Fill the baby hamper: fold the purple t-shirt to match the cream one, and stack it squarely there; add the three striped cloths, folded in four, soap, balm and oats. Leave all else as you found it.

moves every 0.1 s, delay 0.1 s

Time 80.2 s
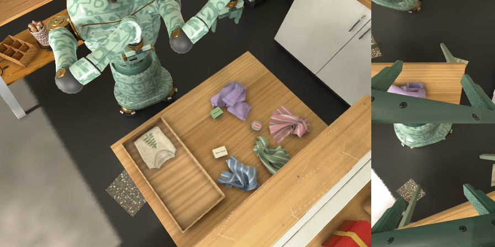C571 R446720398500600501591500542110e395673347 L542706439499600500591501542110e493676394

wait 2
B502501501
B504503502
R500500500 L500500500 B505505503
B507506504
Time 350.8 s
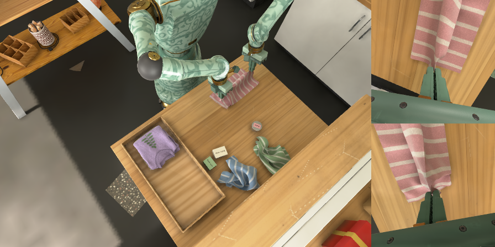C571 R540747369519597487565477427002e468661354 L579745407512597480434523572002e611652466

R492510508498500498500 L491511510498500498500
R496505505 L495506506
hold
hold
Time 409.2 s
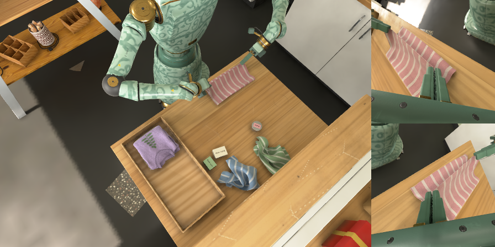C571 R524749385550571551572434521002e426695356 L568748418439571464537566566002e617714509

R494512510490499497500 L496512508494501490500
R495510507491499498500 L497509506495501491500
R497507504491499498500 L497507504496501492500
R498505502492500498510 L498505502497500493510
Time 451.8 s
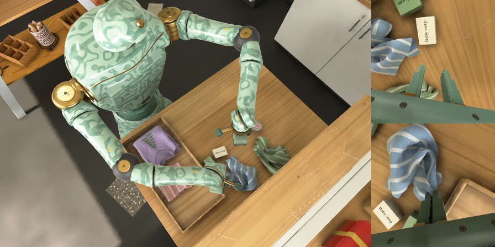C571 R538748269534594504483511402002e446691273 L550734309506600493492507599031e551665385

R500498501506499493500 L503501498500484502500
R499498501506499493500 L503501498500484502500
R499498500504499494500 L502501497500483501500
R499498500503499496500 L502501496500483501500
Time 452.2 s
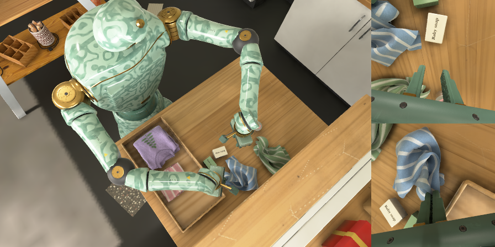C571 R538747269542590511485519403002e442693270 L551735308504600495471506595031e551666383

R500498500503500497500 L502502496500483501500
R500499500503500497500 L502503496500483501500
R499499500503500497500 L502503494500482501500
R499499500503499497500 L501503493500483501497
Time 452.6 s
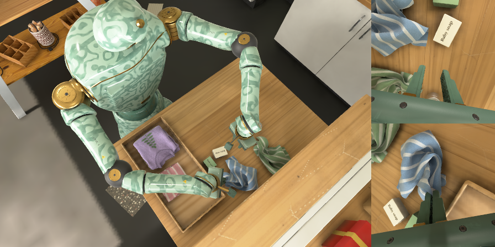C571 R538747269547587515487524404002e440695269 L552736307503600496447505585031e550668381

R499499500502499497500 L501504494500483501500
R500499501502500497500 L501505494500483501500
R500499501503500497500 L501505493500483501500
R500499501503499497500 L500505493500482501500
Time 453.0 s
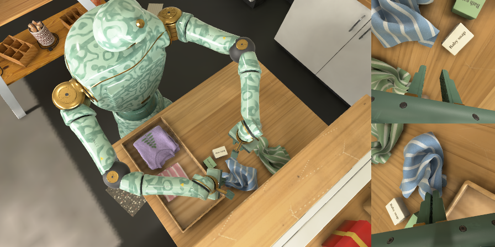C571 R538747269551584519489528405002e438697268 L553738304502600498427503568028e548670377

R500499500502499497500 L500506493500482501500
R500498500502500497500 L500506493500483501500
L498507492500484500500
R499499501 L497509491500484500500
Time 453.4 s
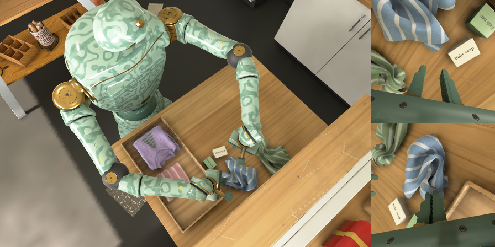C571 R538746269554581522491532406002e437699268 L553741300500600499412501547028e546673373

L496511490500485500500
L496511490500485500500
L496509491500485500500
L496508493500486500500
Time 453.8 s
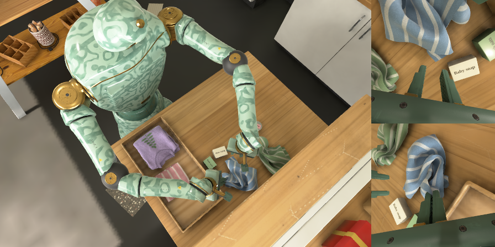C571 R538746269554581522490532406002e436699268 L552745296500600500403500525028e542677368

L498504496500491500500
hold
hold
hold
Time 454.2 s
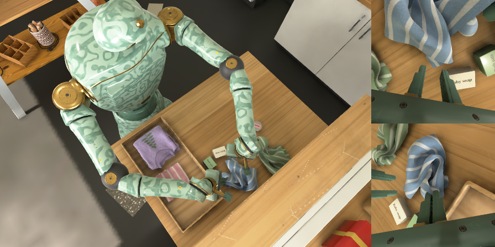C571 R538746269554581522491532406002e436699268 L551748294500600500401500511028e540679365

L499503500
L499508500
L499511499
L499512498
L498512499
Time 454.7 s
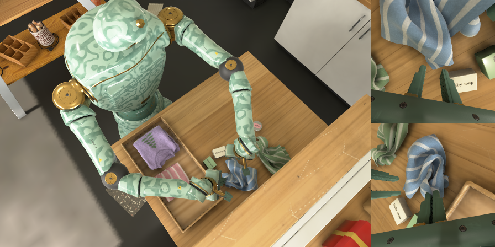C571 R538746269554581522490532406002e436699268 L551751294500600500401500511028e539681364

L498509500
L500504500
L500501500
hold
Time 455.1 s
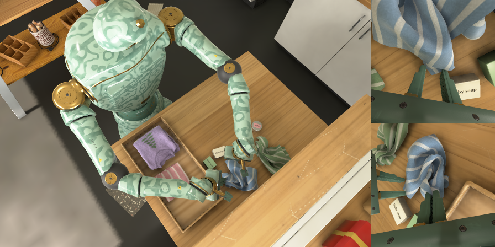C571 R538746269554581522491532406002e436699268 L550755293500600500401500511028e538684363

hold
L500500500500501499500
L500502500
L499504500
L499505501
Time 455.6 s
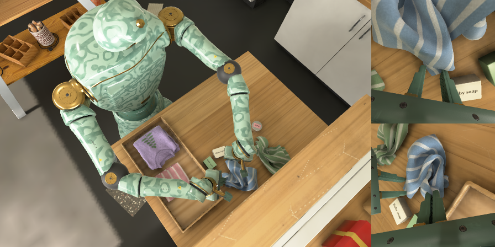C571 R538746269554581522491532406002e436699268 L550755293500600500401500512028e538684363

L500505501500500500497
L500504500500500500509
L499504500
L499499501
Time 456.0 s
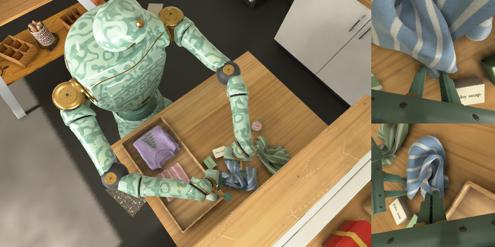C571 R538746269554581522491532406002e436699268 L550757293500600500401500512026e538685363

hold
L500500500
hold
hold
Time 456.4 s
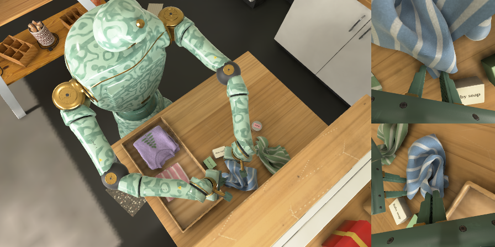C571 R538747269554581522491532406002e436699268 L550757293500600500401500512027e538685363

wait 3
L499501500
L499502500
L500502500500500500494
hold
hold
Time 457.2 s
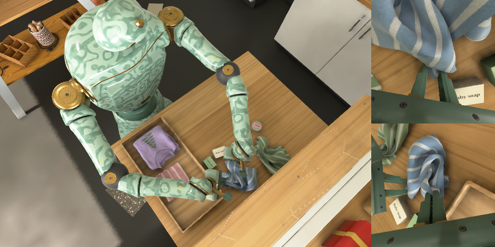C571 R538746269554581522491532406002e436699268 L550757293500600500401500512021e537685363

hold
L500503501500500500493
hold
L500502501500500500493
L500502500500500500493
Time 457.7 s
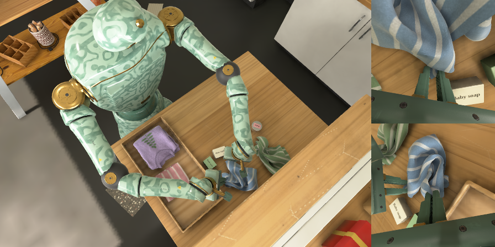C571 R538746269554581522491532406002e436699268 L550757293500600500401500512014e537685363

L500503500500500500495
hold
hold
L500502501
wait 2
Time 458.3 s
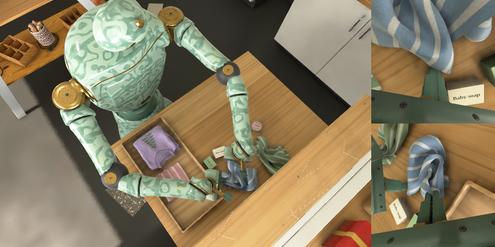C571 R538746269554581522491532406002e436699268 L550757293500600500401500512000e537686363

R500497501 L500498502500500499510
R499495501 L500493503500499499512
R499492501 L501488504
R498489501 L501484505500501501504
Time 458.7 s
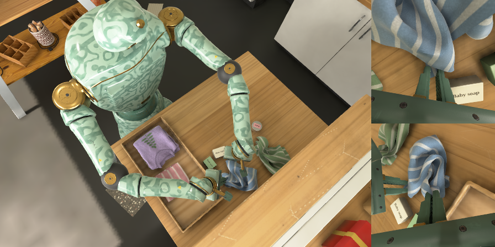C571 R538745269554581522491532406002e436699267 L550756294501600500401501512012e538684364

R499486502498498499500 L501483506498505503500
R499483503497496499500 L502482508495509505505
R499479505496496500500 L504481512494511506500
R499475506496496500500 L506480516494512506505
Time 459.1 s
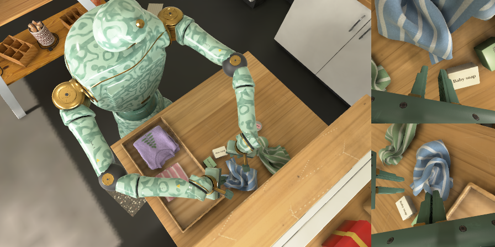C571 R537739270554581522494530405002e435696266 L551749296496600495402497521021e543680369

R499471506496496499500 L508479518493512506500
R499469507496496499500 L508480519493511507504
R499469507495496499500 L508481519494511507500
R499470507495496499500 L507482519494512506500
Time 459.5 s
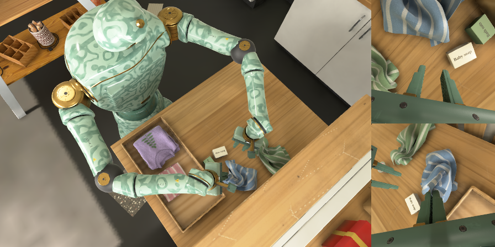C571 R537727272554582519500523403002e435689265 L555740304485598487408491538030e551677381

R500470506495495499500 L506483519491510507500
R500470505494494499500 L506484519489509508504
R501470506493494498500 L506485519488508508500
R501470506493494498500 L506485519488508508500
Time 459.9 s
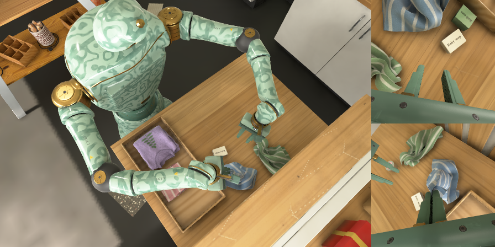C571 R538712275554582516509513401002e436679265 L558732313472592474417489554034e558677398

R500470506494493498500 L505485520488508509500
R500470505494493498500 L505485521488508509504
R500469505494494498500 L504486520488508508500
R500468505493494498500 L502486518488509508500
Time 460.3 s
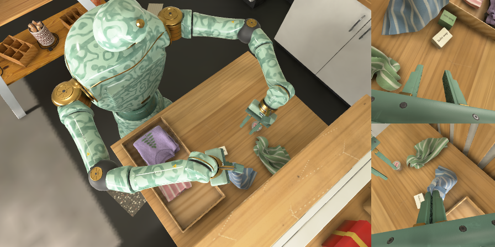C571 R538701276555582514517505402002e437673265 L561726320459584463424491564038e559679408

R500468506493494498500 L499488516489509508500
R499468506493494498500 L497488514488508509500
R499467505493494498500 L494489513488505511500
R499466505492494498500 L492488511488503512503
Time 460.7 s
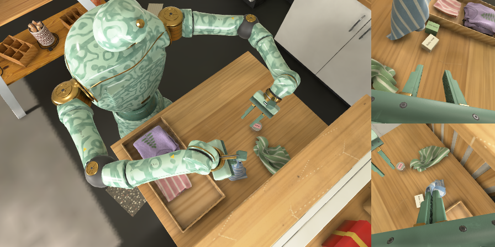C571 R538688279556582510526494404002e437665267 L560721327445570455433494574038e560682417

R498464505492494499500 L491488510487502512500
R498463505492494499500 L491488510487502512500
R498464506492495498500 L492488510487501513500
R497466506491495498500 L492489510487501513500
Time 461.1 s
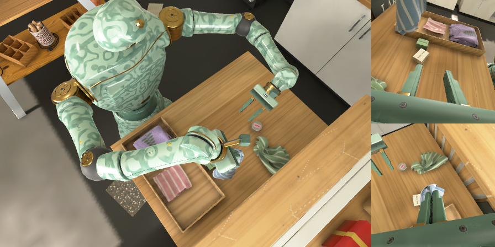C571 R538672281557582506534482408002e438655271 L557716331432550446436497577041e559687424

R495470506491494499500 L492491509487502512500
R493475508492494499500 L492493507488502512500
R484481512495494500500 L491495503489499511500
R474485516497493501500 L489497499491496510500
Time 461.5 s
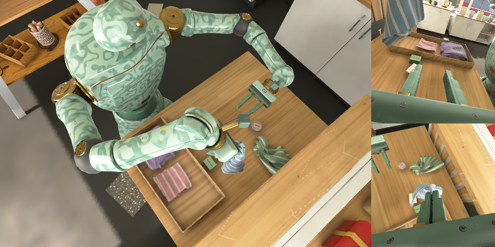C571 R535661284559581501541471414002e438646274 L554713335425526440438500578041e558692430

R462487520498493501500 L485497496492494509500
R455489521498493501500 L483497494493494509500
R457492519498493502500 L484498493492495509500
R466495516499493502500 L488498494493495508500
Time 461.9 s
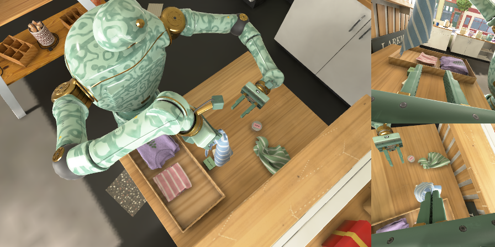C571 R519655292558581503550468419002e427643270 L548712333427509432432500573041e556697435

R481498510499495502500 L494499497495497505500
R493499504 L498499500498499502500
hold
hold
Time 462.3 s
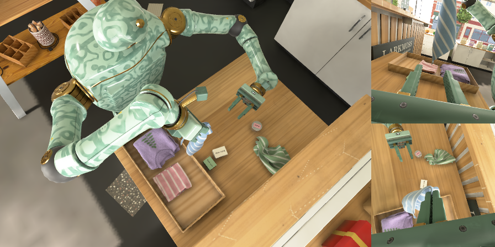C571 R512654295556583506555468423002e421642268 L546711331430500429429500570041e555701436

hold
hold
hold
hold
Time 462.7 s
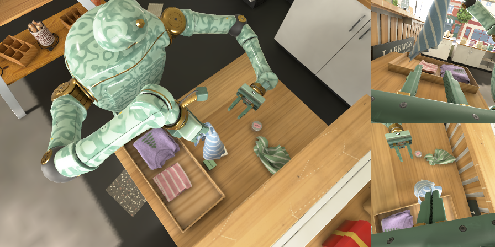C571 R512654295556583506555468423002e421642268 L546711331430500429429500570041e555701436

hold
hold
hold
hold
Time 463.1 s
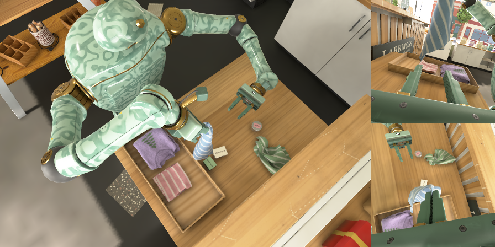C571 R512654295556583506555468423002e421642268 L546711331430500429429500570041e555701436

hold
hold
hold
hold
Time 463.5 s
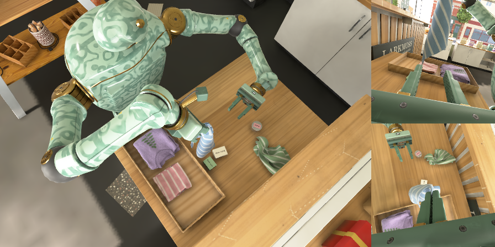C571 R512654295556583506555468423002e421642268 L546711331430500429429500570041e555701436

hold
hold
hold
hold
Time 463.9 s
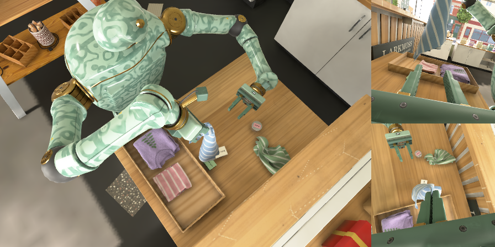C571 R512654295556583506555468423002e421642268 L546711331430500429429500570041e555701436

hold
hold
hold
hold
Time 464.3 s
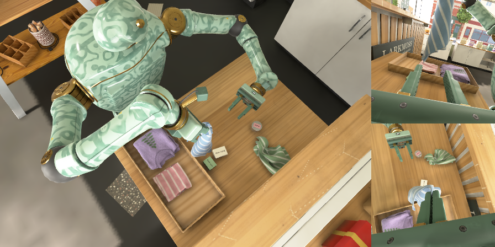C571 R512654295556583506555468423002e421642268 L546711331430500429429500570041e555701436

hold
hold
hold
hold
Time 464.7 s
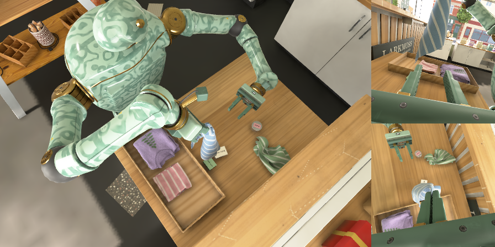C571 R512654295556583506555468423002e421642268 L546711331430500429429500570041e555701436

hold
hold
hold
hold
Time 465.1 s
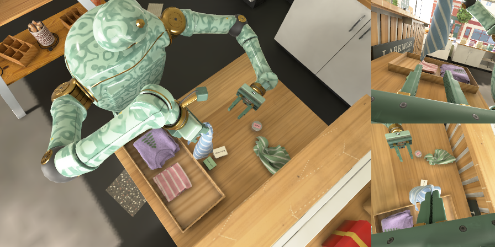C571 R512654295556583506555468423002e421642268 L546711331430500429429500570041e555701436

hold
hold
hold
hold
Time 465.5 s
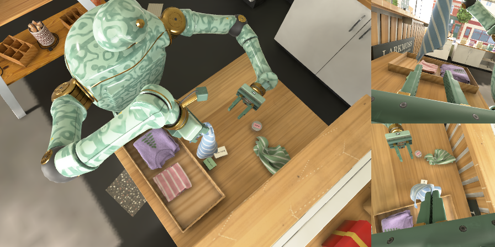C571 R512654295556583506555468423002e421642268 L546711331430500429429500570041e555701436

hold
B499503499
B497509498
B495515497
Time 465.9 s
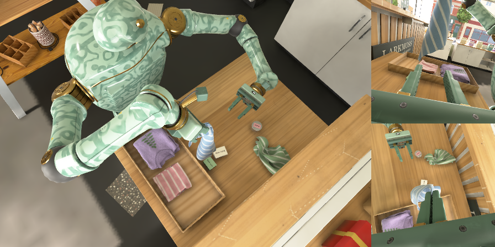C571 R512655295556583506555468422002e421642269 L546711332429500429429500571041e555701437

B494522497
B492528496
B490533494
B489538493
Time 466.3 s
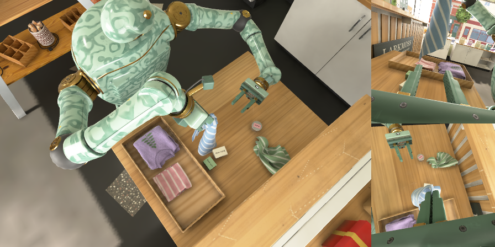C571 R517655304556583505554468422002e425642277 L551711340429500430430500571041e560701443

B488542492
B487546491
B486550491
B485552491
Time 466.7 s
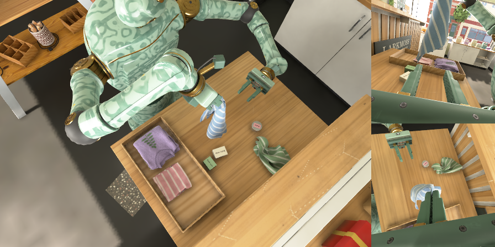C571 R525654320556583503551468420002e433642297 L560711356427500432432500573041e573701460

B484554491
B484555490
B484554490
B485553490
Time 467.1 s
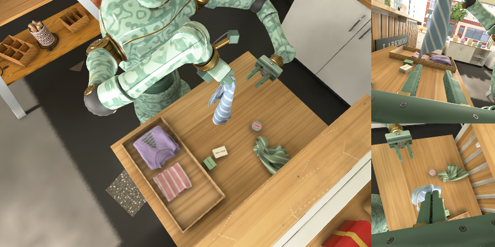C571 R533654337556583502549468419002e439642313 L569711371425500434434500575041e583701473

B485552491
B486550491
B487547492
B487543493
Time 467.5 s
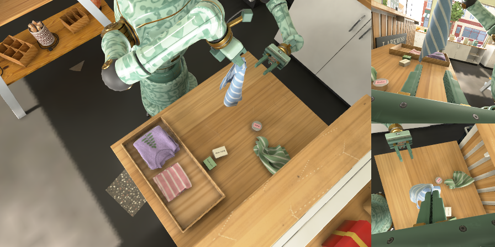C571 R544654355556583500547468418002e451642337 L581711388423500436436500577041e600701492

B488538493
R498499500 B490533494
B492527495
L499500499 B494522496
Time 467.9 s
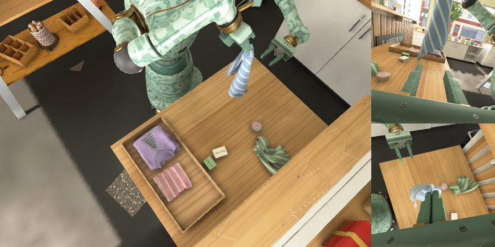C571 R550654365556583499546468417002e455642347 L587711398422500437437500578041e607701500

B496516497
B497509498
hold
hold
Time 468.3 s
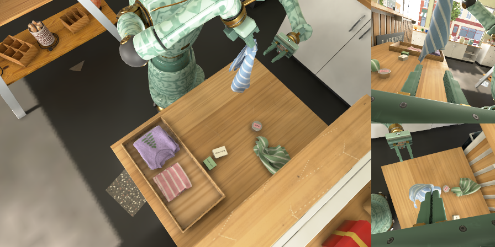C571 R552654370556583499545468417002e458642353 L590712402422500438438500578041e611701504

hold
hold
hold
hold
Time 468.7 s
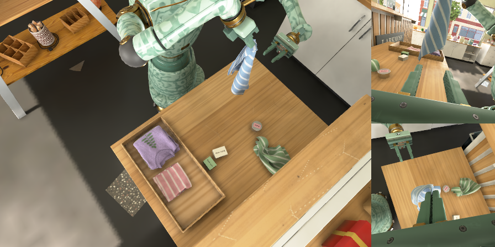C571 R552654369556583499545468417002e458642354 L590711401422500438438500578041e611701504

hold
hold
hold
hold
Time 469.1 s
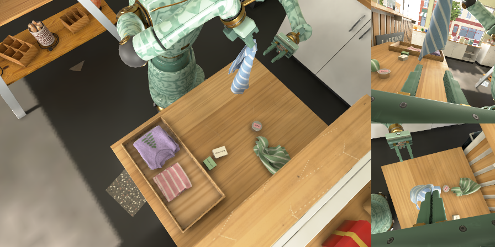C571 R552654369556583499545468417002e458642354 L590711401422500438438500578041e611701504

hold
hold
hold
hold
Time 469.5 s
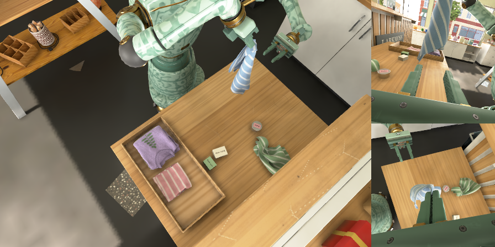C571 R552654369556583499545468417002e458642353 L590711401422500438438500578041e611701504

hold
hold
hold
hold
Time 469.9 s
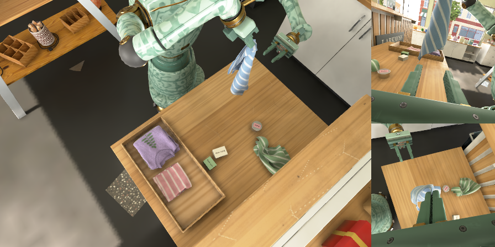C571 R552654369556583499545468417002e458642353 L590711401422500438438500578041e611701504

hold
hold
hold
hold
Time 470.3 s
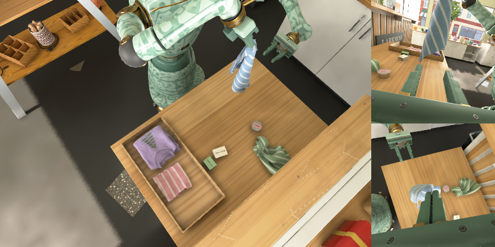C571 R552654369556583499545468417002e458642354 L590711401422500438438500578041e611701504

hold
hold
hold
hold
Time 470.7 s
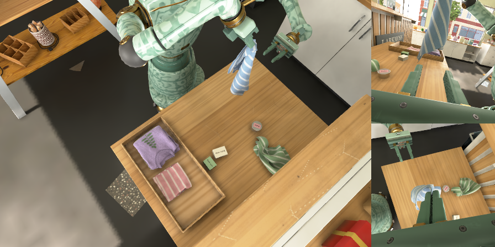C571 R552654369556583499545468417002e458642354 L590711401422500438438500578041e611701504

hold
hold
hold
hold
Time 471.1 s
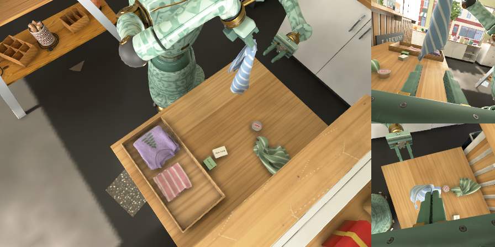C571 R552654369556583499545468417002e458642354 L590711401422500438438500578041e611701504

hold
hold
hold
hold
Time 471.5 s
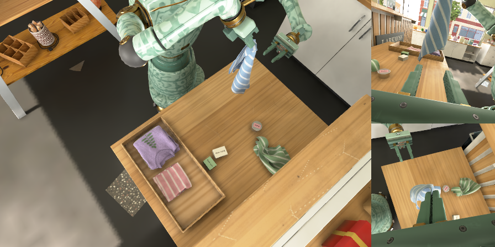C571 R552654369556583499545468417002e458642354 L590711401422500438438500578041e611701504

hold
hold
hold
hold
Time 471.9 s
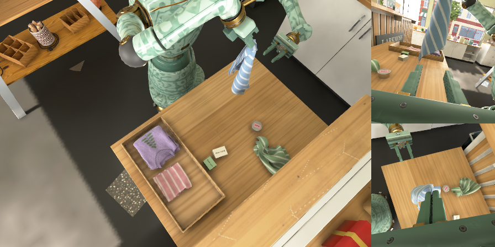C571 R552654369556583499545468417002e458642354 L590711401422500438438500578041e611701504

hold
hold
hold
hold
